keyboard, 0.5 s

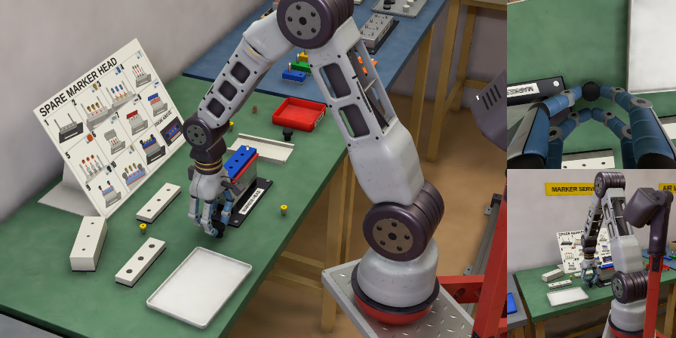R -98 1043 1323, 1 100 -1, -54 0 -84, 22, tips 19 -19 146, 18 18 146, -18 6 142, -18 -6 142. Base. Camera 1078, 0 56 83, 100 0 0

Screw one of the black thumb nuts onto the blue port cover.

> d2 r86 w10 q6 x15
